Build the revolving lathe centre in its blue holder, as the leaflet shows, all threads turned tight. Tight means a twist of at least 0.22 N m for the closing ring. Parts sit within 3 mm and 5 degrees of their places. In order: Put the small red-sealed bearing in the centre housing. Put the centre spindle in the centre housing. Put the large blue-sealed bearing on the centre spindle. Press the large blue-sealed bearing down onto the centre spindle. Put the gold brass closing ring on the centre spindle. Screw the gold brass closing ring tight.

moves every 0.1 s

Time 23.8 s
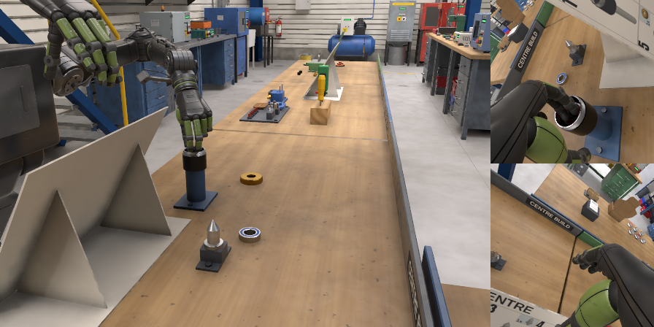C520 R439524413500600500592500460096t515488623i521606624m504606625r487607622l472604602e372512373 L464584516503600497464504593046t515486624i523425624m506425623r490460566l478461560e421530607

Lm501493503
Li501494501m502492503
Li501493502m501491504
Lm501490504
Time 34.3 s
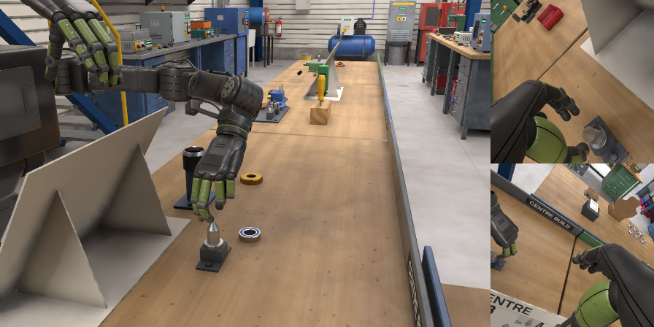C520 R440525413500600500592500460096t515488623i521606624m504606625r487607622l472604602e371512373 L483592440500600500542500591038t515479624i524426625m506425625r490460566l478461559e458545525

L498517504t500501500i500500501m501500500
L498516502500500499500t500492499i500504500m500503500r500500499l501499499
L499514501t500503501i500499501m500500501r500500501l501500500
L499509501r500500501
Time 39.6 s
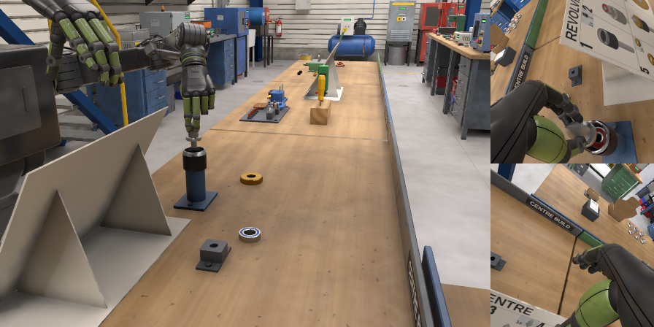C520 R440525413500600500592500460096t515488623i521606624m504606625r487607622l472604602e372512373 L467569509500600500483500599017t515470624i524439626m507437625r490457556l478458551e432536599

L499514499
L499514500t501489497i498506498m499506497
L498513500t501490497
L498512499t501491498i499505498m500505498
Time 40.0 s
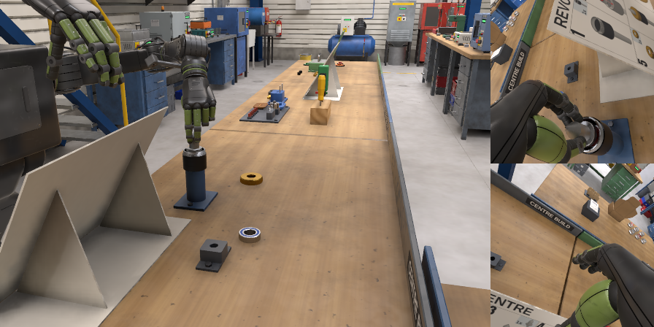C520 R440525413500600500592500460096t515488623i521606624m504606625r487607622l472604602e372512373 L467576509500600500483500599017t515470624i524439626m506437625r490457556l478458551e432538600

L499510499t501490497m500505498
L499507500t501491498i499504499m500504499
L499502500t500497500i499501500m500502500
L498499500501500500500t500501500i499499500m500499500
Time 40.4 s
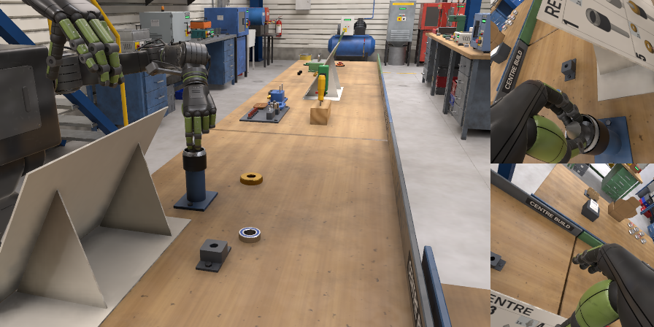C520 R440525413500600500592500460096t515488623i521606624m504606625r487607622l472604602e372512373 L467579509500600500483500599017t515470624i524439626m506437626r490457556l478458551e431539600

Lt500504500i500497500m500497500
L499499500t500505499i500495499m500495499
Lt500513500i500483499m500486499r500500503l501502502
Lt500510500i500486500m500488500r500501503l501503503
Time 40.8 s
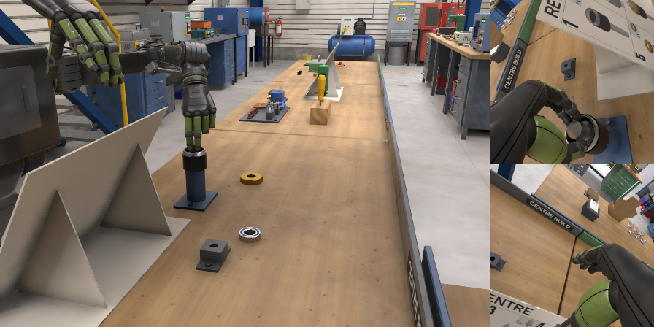C520 R440525413500600500592500460096t515488623i521606624m504606625r487607622l472604602e372512373 L467579509500600500483500599026t515475624i523435625m506433625r490457556l478458551e432539600

Lm500492500r500502507l501502506
Li500498500r500501504l500501505
hold
Li500501500r500500502l500500502
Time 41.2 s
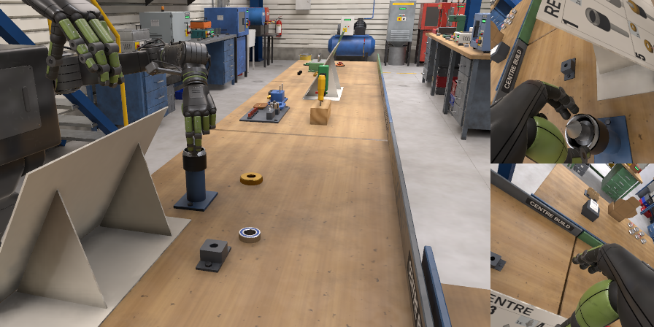C520 R440525413500600500592500460096t515488623i521606624m504606625r487607622l472604602e372512373 L467579509500600500483500599046t515484624i524422625m506422625r490459562l478461558e432539600

hold
Lr500500502l501500502
Lr500500502
hold
L499498499
L499491499r500501501
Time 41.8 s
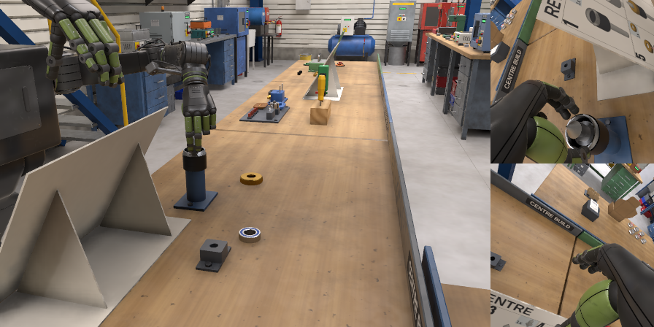C520 R440525413500600500592500460096t515488623i521606624m504606625r487607622l472604602e372512373 L467579509500600501483499599046t515484624i523423626m506422625r490459565l479461559e432539600

L499483500
L498475500
L498472500
L499473499
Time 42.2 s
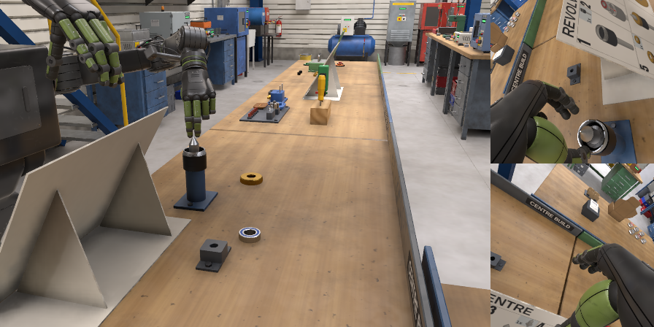C520 R440525413500600500592500460096t515488623i521606624m504606625r487607622l472604602e372512373 L467569509500600500483500599046t515484624i523423626m506422625r490460566l479461559e432537599

L499477499
L499487500
L498496500
hold
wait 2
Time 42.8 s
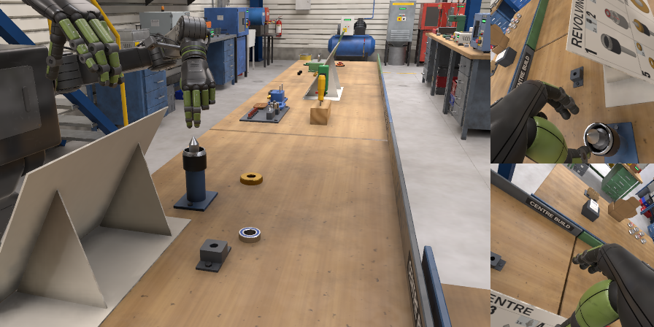C520 R440525413500600500592500460096t515488623i521606624m504606625r487607622l472604602e372512373 L467564509500600501483499599046t515484624i523423626m506422625r490460566l479461559e433535598

B498504495
B494512487
B489521476
L499499505499500500500 B484528468
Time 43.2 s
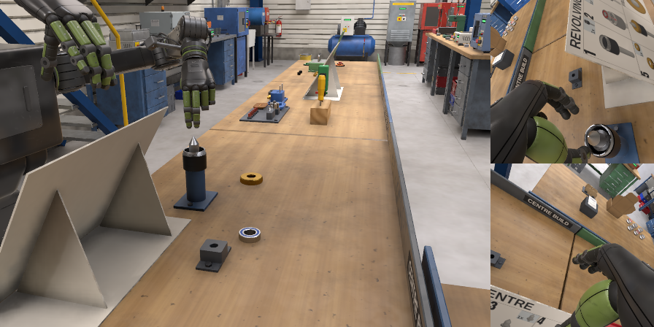C520 R436525414500600501590501457096t515488623i521606624m504606625r487607622l472604602e367512377 L467564508500600501487499599046t515484624i523423626m506422625r490460566l479461559e437535600

B480536459
L499499503 B477543452
B475549445
B474554440
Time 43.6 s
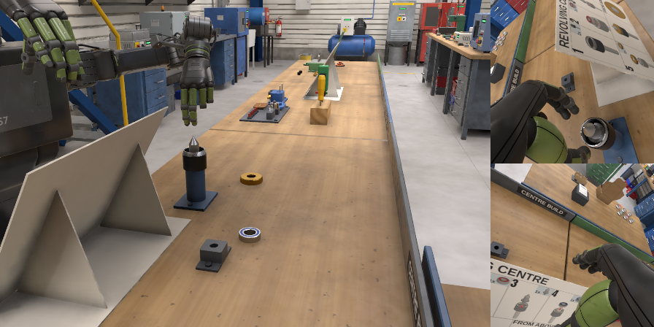C520 R423524424500600500583500445096t515488623i521606624m504606625r487607622l472604602e349512397 L466564513500600500501500600046t515484624i523423626m506422625r490460566l479461559e450536607

B472558436
B471560433
B470561431
B470562431
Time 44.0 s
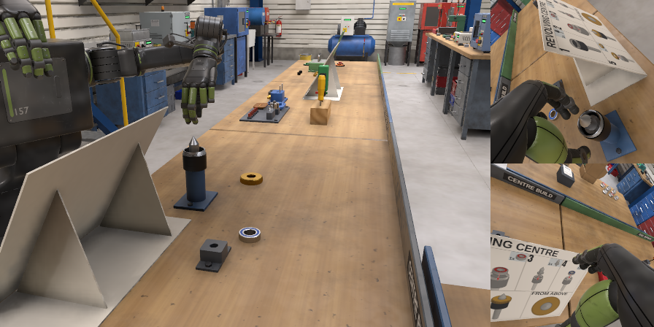C520 R407525439500600500570500429096t515488623i521606624m504606625r487607622l472604602e329512427 L468564518500600500521500598046t515484624i523423626m506422625r490460566l479461559e470535613

B470560432
B471558434
B472555438
B475550444
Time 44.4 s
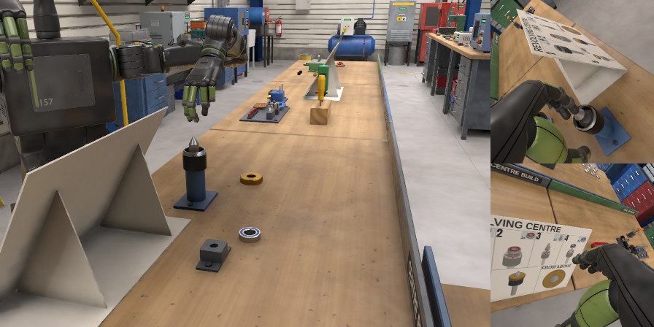C520 R395525458500600500555500416096t515488623i521606624m504606625r487607622l472604602e316512462 L470564523500600500540500592046t515484624i523423626m506422625r490460566l479461559e491535615

B478544451
B480538457
B483530465
B488522474
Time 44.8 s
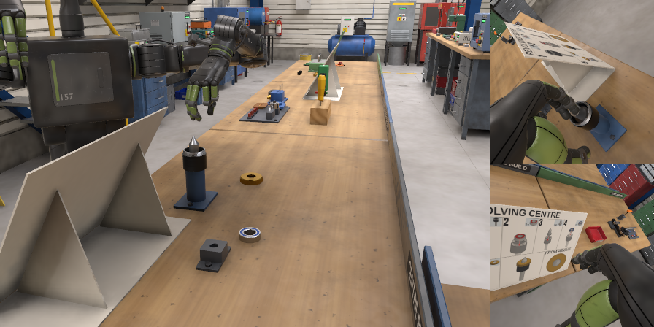C520 R389524471500600500543500410096t515488623i521606624m504606625r487607622l472604602e310512485 L472564525500600500552500585046t515484624i523423626m506422625r490460566l479461559e505535614

B493514484
B497506493
hold
hold
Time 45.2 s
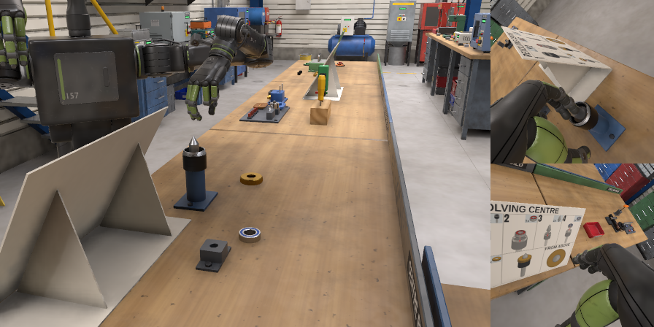C520 R388525474500600500540500408096t515488623i521606624m504606625r487607622l472604602e310512491 L472564526500600500555500584046t515484624i523423626m506422625r490460566l479461559e508535613

hold
hold
hold
hold
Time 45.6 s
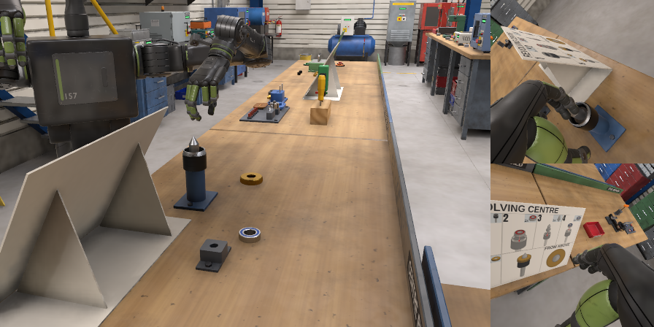C520 R387525474500600500540500409096t515488623i521606624m504606625r487607622l472604602e310512491 L472564525500600500554500584046t515484624i523423626m506422625r490460566l479461559e508536614

hold
hold
L507500495500497500500t500505500i500495500m500495500
L517500490500493500500t500510500i500490500m500491500
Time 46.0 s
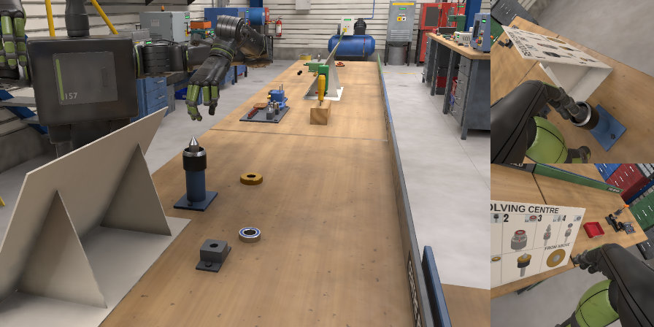C520 R388525474500600500540500409096t515488623i521606624m504606625r487607622l472604602e310512491 L473564525500600500553500585048t515484624i524422626m506421625r490460566l479461559e508536613

L525501483500490500500
L529503477500489500500m500495500
L532504469500488500500
L533505462500488499500
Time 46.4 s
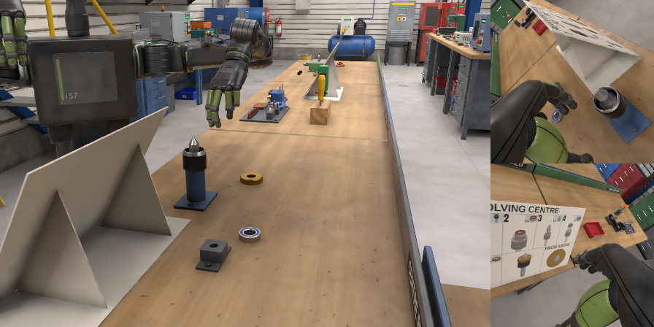C520 R388525474500600500540500409096t515488623i521606624m504606625r487607622l472604602e310512491 L486566515499600501539500592065t515493624i524413626m506413625r490460566l479461559e508536608

L530507457499489499500e498497467
L525509455499489499500
L520511453499488499500
L516514452500488499500
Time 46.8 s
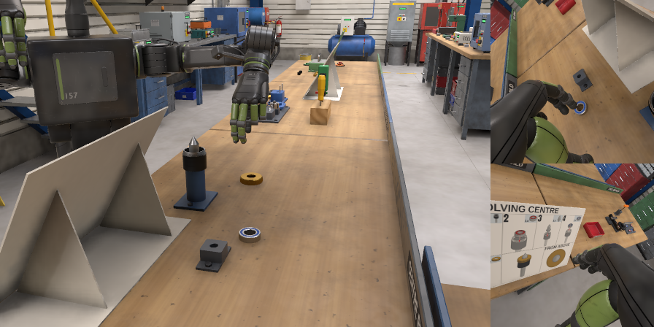C520 R388525474500600500540500409096t515488623i521606624m504606625r487607622l472604602e310512491 L497570498499600501525500597065t515494624i524413626m506413625r490460566l479461559e507535592

L510517452499488499500
L505521452499488499500e485504458
L501527454499488499500e482504458
L497531459499489499500
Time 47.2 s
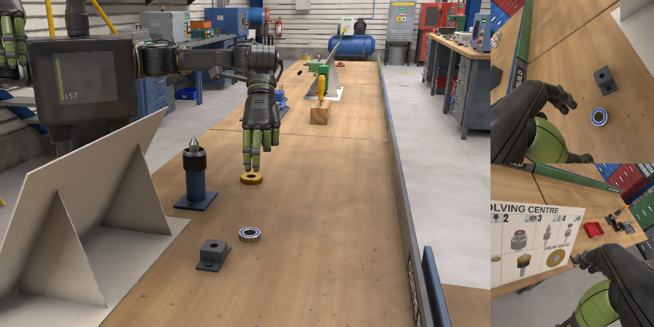C520 R388525474500600500540500408096t515488623i521606624m504606625r487607622l472604602e310512491 L502581474499600501505499600065t515494624i524413626m506413625r490460566l479461559e501537573

L495536466499489499500
L494538473499488499500
L495538483499488499500
L496532491499489499500
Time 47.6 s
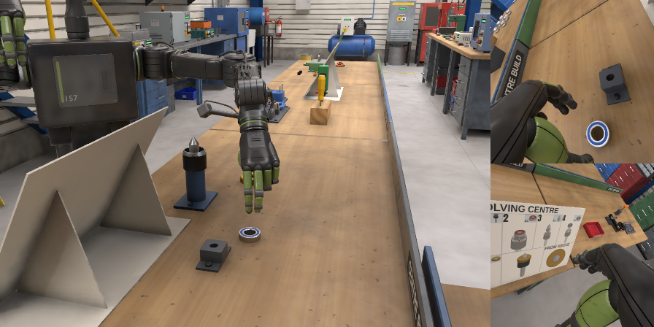C520 R387525474500600500540500409096t515488623i521606624m504606625r487607622l472604602e310512491 L500597462500600501487499599065t515494624i524413626m506413625r490460566l479461559e494544562

L498523497499492500500
L499515500499494500500
L499506501
L498501501
